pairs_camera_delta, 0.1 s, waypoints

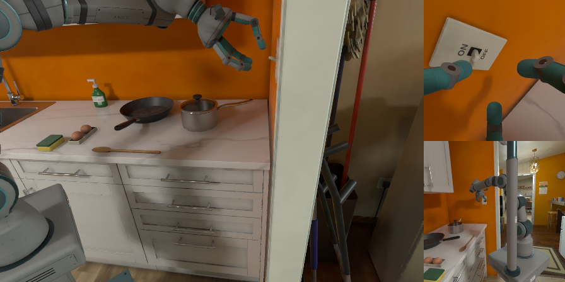R 116 -250 751, 79 58 17, -58 65 49, 64, tips 0 -41 178, 37 21 179, -36 21 179. Camera 1429, -7 -86 -50

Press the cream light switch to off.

position x=+19 y=+0 z=-4 rotation rx=+0.1 ry=+0.2 rz=-0.5 grip=+1 thumb thumb_x=+0 thumb_y=+0 thumb_z=+0 index index_x=+0 index_y=+0 index_z=+0 middle middle_x=+0 middle_y=+0 middle_z=+0
